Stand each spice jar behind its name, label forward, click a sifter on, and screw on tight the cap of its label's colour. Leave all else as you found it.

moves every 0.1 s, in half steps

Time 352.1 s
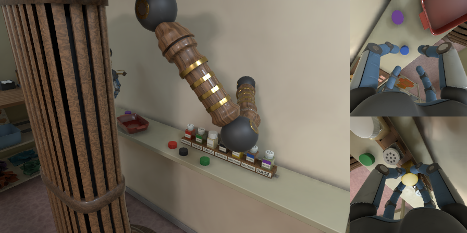C523 R578642508500600500587500450038t500476677i526493677m508534677r469507677e547583409 L388626643500600500577500436075t500547679i547500679m500453679r453500679e314563569

Ri478515488m485476488r525489488
R502500496i478517488r525487488
Rt500513493i479515488m487476488r525489487
R502498496502504500500t500506497i490504495m496488495r512496495
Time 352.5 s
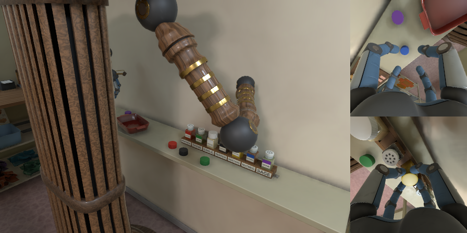C523 R578642508500600499586499449038t500476677i526493677m508534677r469507678e547583409 L388626643500600500577500436075t500547679i547500679m500453679r453500679e314563569

Rt500499500i500499500m501500500r500501500
R502496496i501500500m500501500r499500500e508492499
R502494498t500499500i501501500m499502500r499500500e517484496
R500488498t500499500i502502500m498502500r498499500e521482495
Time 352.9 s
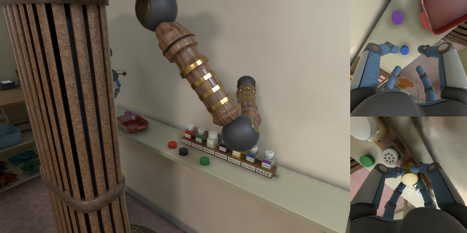C523 R579641508500600500585500448043t500474678i527491678m509536678r467508678e549581409 L388626643500600500577500436075t500547679i547500679m500453679r453500679e314562569

R498482498t500497500i503502500m499503500r497499500e525480495
R489472495500492500500t500487500i512504500m495510500r491496500e525476491
R470462494500482500500t500481500i517505501m494514501r486494500e538458483
R443470489500466500500t500484501i515505501m494512501e541450475
